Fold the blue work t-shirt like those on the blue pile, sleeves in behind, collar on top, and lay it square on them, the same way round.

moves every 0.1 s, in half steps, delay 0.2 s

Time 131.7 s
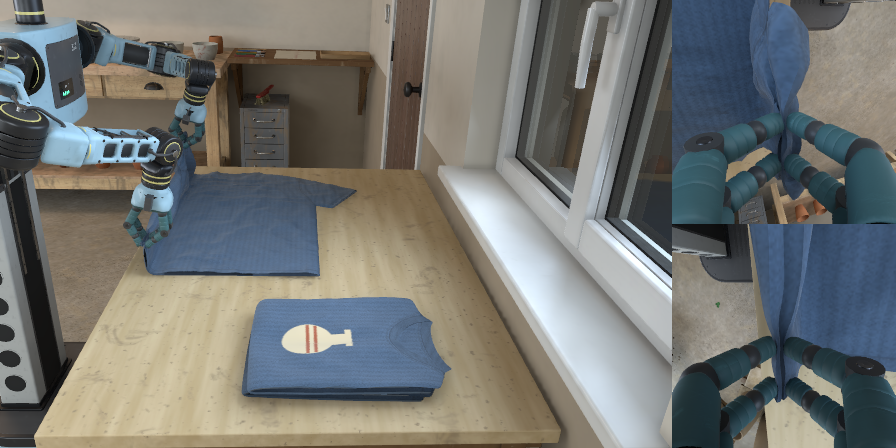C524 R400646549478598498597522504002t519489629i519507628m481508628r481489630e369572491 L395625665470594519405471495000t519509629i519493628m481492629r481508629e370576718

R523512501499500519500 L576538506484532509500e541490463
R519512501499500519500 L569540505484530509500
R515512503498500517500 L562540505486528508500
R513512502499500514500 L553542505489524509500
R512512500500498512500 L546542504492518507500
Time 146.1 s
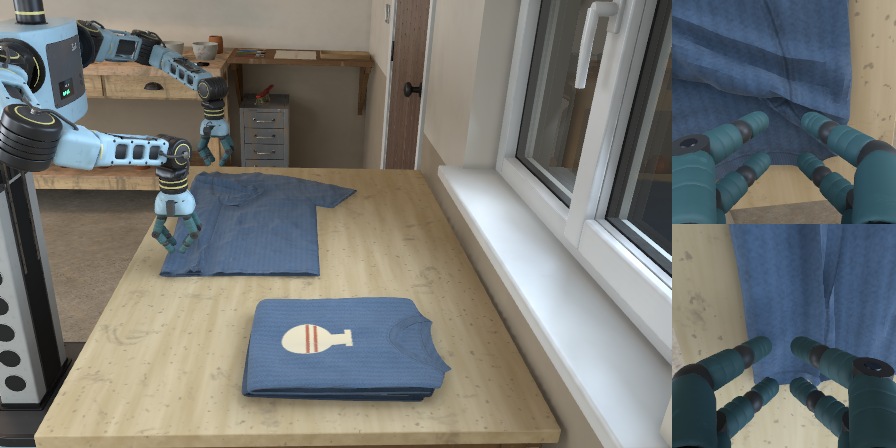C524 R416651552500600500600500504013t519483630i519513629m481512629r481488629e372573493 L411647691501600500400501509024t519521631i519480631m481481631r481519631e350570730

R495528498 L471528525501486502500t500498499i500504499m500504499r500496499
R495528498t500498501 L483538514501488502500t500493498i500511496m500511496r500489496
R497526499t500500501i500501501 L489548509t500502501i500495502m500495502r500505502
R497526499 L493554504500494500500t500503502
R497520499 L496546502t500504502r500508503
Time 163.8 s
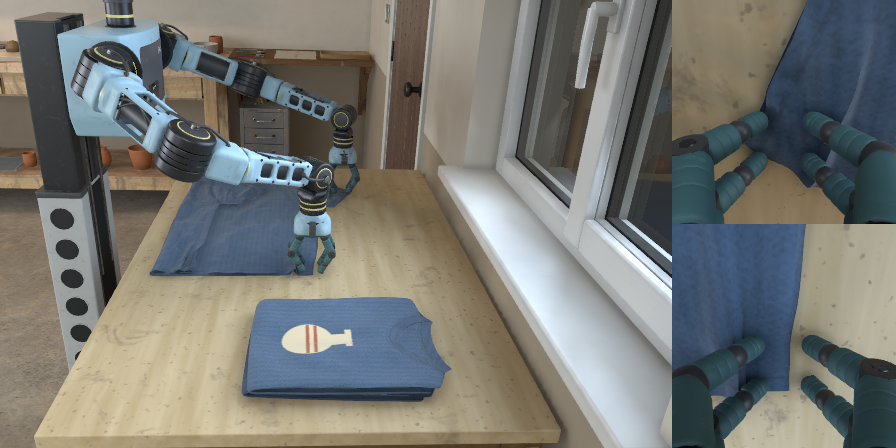C524 R492661554499600500600501504023t519479630i519518630m481519631r481481630e435582510 L510661679500600500400500496022t519520630i519482630m481481630r481519630e437584693

Rt500512496i500485493m500482490r500519490 L497500499t500486494i500519489m500522488r500478488
R496500500t500507499i500492498m500488495r500513495 L496502500t500488496i500516492m500518491r500481491
R498502501t500504500i500496500m500492498r500508498 Lt500491497i500512494m500515493r500484493
R498504501t500502500i500498500m500495499r500505499 Lt500494499i500508497m500510496r500489496
Rt500500501i500500501m500498500r500502500 L498504501t500497500i500504499m500506498r500493498
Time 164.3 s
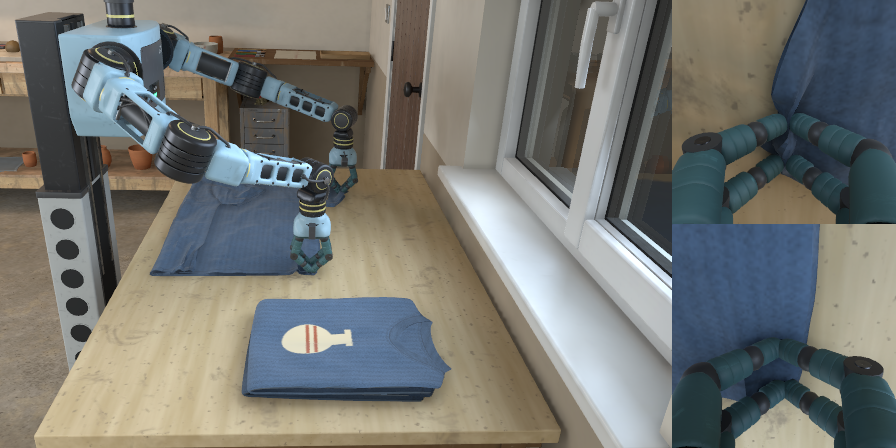C524 R492662554500600500600500504000t519492627i519503625m481506626r481495626e434582510 L510662679500600500400500496000t519511628i519495626m481492627r481509627e437584693

R498506501t500499502i500502502m500500501r500500501 Lt500499501i500501501m500503500r500497500
Rt500498501i500504502m500501501r500498501 Lt500500501i500500501m500501500r500499500
R498506501t500498501i500503502m500501501r500498501 Lm500502500r500498500
Rt500497502i500504502m500503502r500497502 Li500500501m500501500r500499500
R498504501t500495503i500506503m500505503r500494503 Lt500499500i500502500m500503499r500497499
Rt500499501i500500501m500499500r500500501 Lt500493497i500510496m500512495r500489495
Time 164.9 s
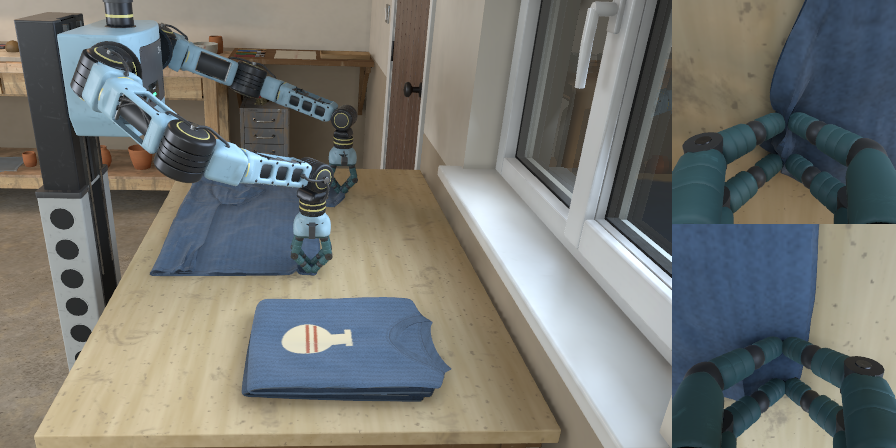C524 R492662554500600500600500504000t519492628i519506628m481507628r481494628e434582510 L510662679500600500400500496001t519510629i519493628m481491629r481509629e438584693

Rt500503499i500494498m500493497r500507498 Lt500487494i500518490m500520489r500481489
Rt500502499i500494498m500494498r500505498 L497504499r500481490
Rt500503499i500494498m500493498r500506498 Lt500485493i500521488m500523487r500477487
Rt500507497i500488494m500486494r500513494 Lt500478487i500530478m500532477r500468477
Rt500514493i500479487m500477486r500521487 Lt500477487i500531477m500533476r500467476
R497504499t500521487i500470477m500468476r500531476
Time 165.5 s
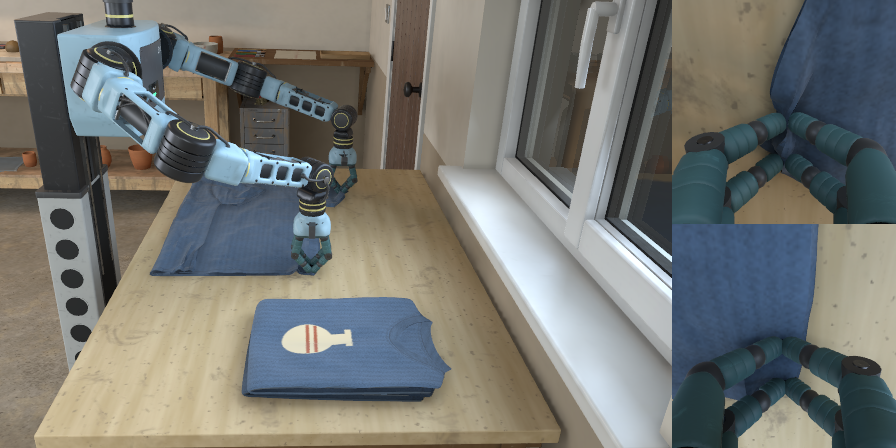C524 R492662554500600500600500504000t519492629i519505628m481507629r481494629e434582510 L510662679500600500400500496000t519510629i519494628m481492629r481509629e438584693

Rt500522487i500469476m500467475r500532475 L498504501m500534475
Rt500521487m500467475 Li500532476
hold
Lt500477486
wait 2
R498496501
R497488499t500520488i500471477m500469476r500531477
R497482499t500518489i500473480m500471479r500528480
R497480499t500517491i500474482m500472481r500527482
R498484501t500512494i500481488m500479487r500520488
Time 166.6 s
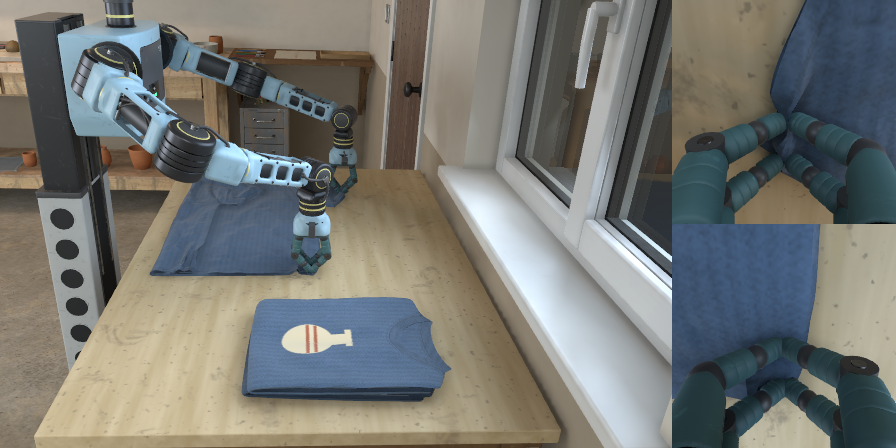C524 R492661554500600500600500504000t519494628i519504628m481505628r481496628e434582509 L510662679500600500400500496000t519510629i519494628m481492629r481509629e438584693

R498490501t500501500i500497499m500495498r500504498
R496494502t500493502i500509503m500507502r500492502
Rt500490502i500512503m500511502r500489502
R494498501t500492502
R494498501t500493501i500509501m500509501r500491501
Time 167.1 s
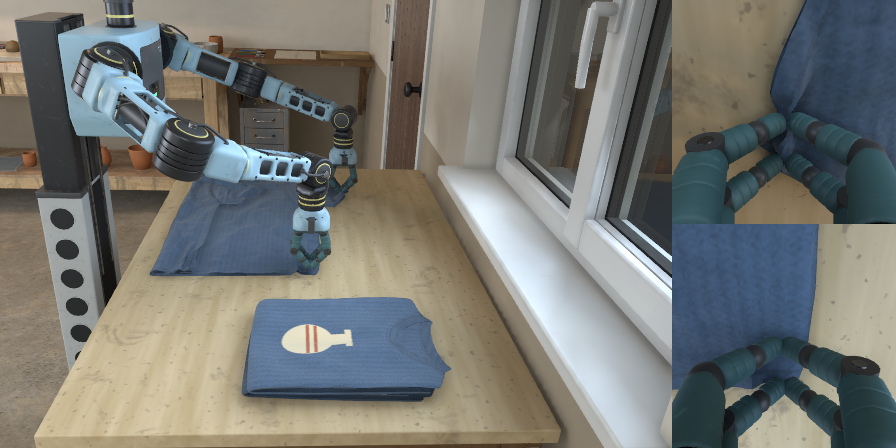C524 R491659554500600500600500504000t519491629i519506629m481507629r481493629e434581509 L510662679500600500400500496000t519510629i519494628m481492629r481509629e438584693

R492500502r500495501
R492500502t500495500i500506500m500505500r500494500
R492500502r500496500
R492498502t500496500i500505500m500505500r500495500
R492498502t500497500
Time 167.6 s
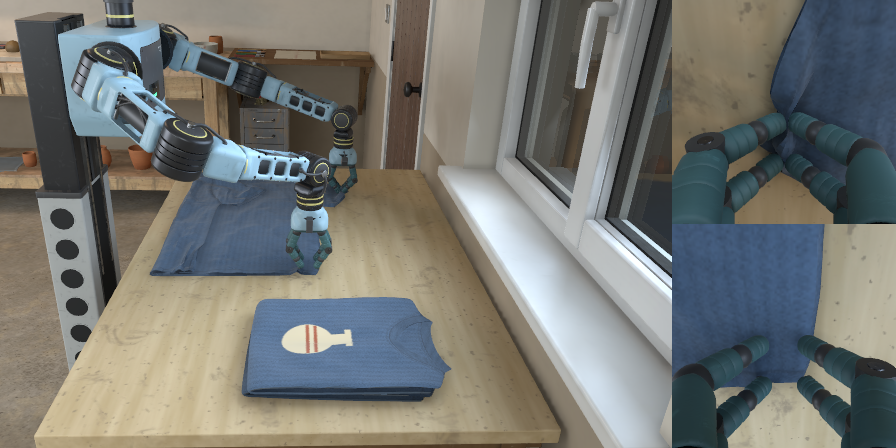C524 R490658554500600500600500504022t519481631i519519631m481519631r481481631e433580508 L510662679500600500400500496000t519510629i519494628m481492629r481509629e438584693

R492498502t500495500i500505500m500505500r500495500
R492500502
R492500502t500495500i500505500m500505500r500495500
R494500501
R494498501t500496500i500505500m500505500r500495500
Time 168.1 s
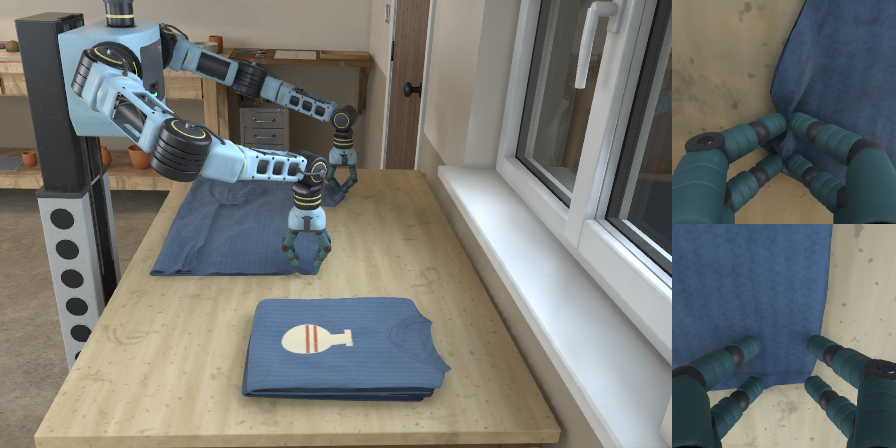C524 R489658554500600500600500504035t519474631i519525631m481525631r481475631e433580507 L510662679500600500400500496000t519510629i519494628m481492629r481509629e438584693

Rt500497500
R496500500
hold
Rt500499500i500501500m500501500r500499500
Ri500501500m500501500r500499500
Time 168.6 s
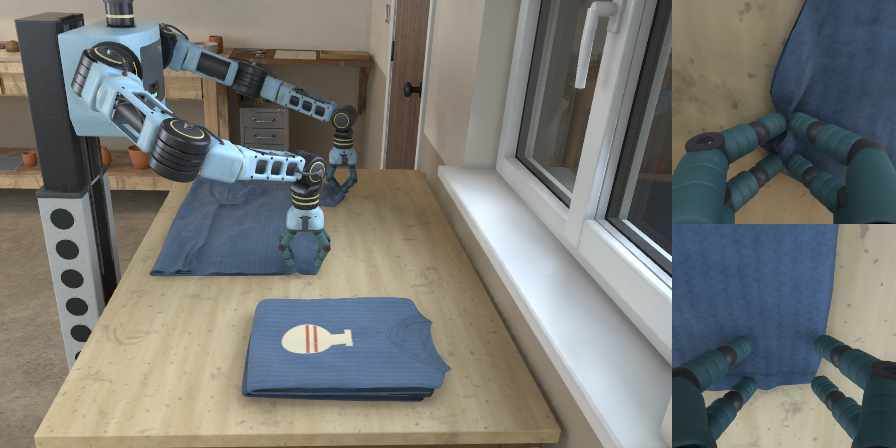C524 R488658554500600500600500504045t519469631i519530631m481530631r481470631e432580507 L510662679500600500400500496000t519510629i519494628m481492629r481509629e438584693

hold
R498502501
R498504501
R498506501
R498510501
R498512501
R498514501
